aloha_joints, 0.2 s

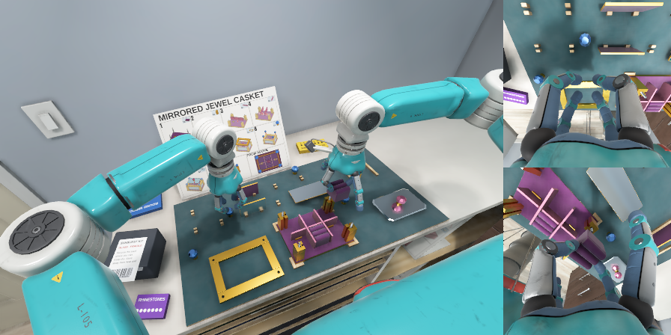R joints 94 49 -70 111 -80 92 -8, 406 -121 152, 0 0 -100, -1 -100 0, 36, tips 0 -24 123, 75 0 122, 0 25 123, -78 0 121. L joints 92 50 -73 97 -82 90 21, 479 160 135, 1 0 -100, 70 -71 0, 26, tips 0 20 123, 19 0 123, 0 -19 123, -19 0 123. Torso joints 363. Base. Camera 93 191 611, 71 -19 -68, -33 -94 -9
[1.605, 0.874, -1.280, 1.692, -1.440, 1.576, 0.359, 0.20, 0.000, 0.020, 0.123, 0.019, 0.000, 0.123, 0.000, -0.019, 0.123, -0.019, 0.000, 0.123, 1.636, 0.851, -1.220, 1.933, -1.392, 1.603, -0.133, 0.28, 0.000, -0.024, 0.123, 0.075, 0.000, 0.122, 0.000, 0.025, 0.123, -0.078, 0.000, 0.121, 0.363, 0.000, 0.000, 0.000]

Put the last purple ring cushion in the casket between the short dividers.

[1.605, 0.871, -1.281, 1.689, -1.440, 1.577, 0.359, 0.21, 0.000, 0.020, 0.123, 0.020, 0.000, 0.123, 0.000, -0.020, 0.124, -0.020, 0.000, 0.123, 1.683, 0.691, -1.258, 1.846, -1.405, 1.575, -0.055, 0.16, 0.000, -0.012, 0.118, 0.075, 0.000, 0.122, 0.000, 0.008, 0.115, -0.078, 0.000, 0.121, 0.364, 0.000, 0.000, 0.000]
